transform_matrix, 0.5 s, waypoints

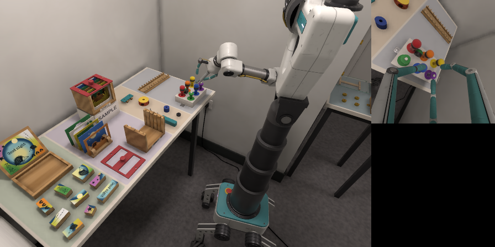R 386 -381 944, 48 -43 -77, -28 -90 33, 46, tips 0 -30 200, 26 15 200, -25 15 200. Base. Camera 216 709 1595, 16 -72 -68, -97 -25 4
matrix: 0.833 -0.284 0.476 0.386 -0.063 -0.901 -0.429 -0.381 0.550 0.327 -0.768 0.944; gripper: 0.046; thumb: 0.000 -0.030 0.200; index: 0.026 0.015 0.200; middle: -0.025 0.015 0.200
base: 0.000 0.000 0.000

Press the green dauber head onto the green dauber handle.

matrix: 0.950 0.248 0.189 0.453 0.262 -0.964 -0.053 -0.358 0.169 0.100 -0.981 0.921
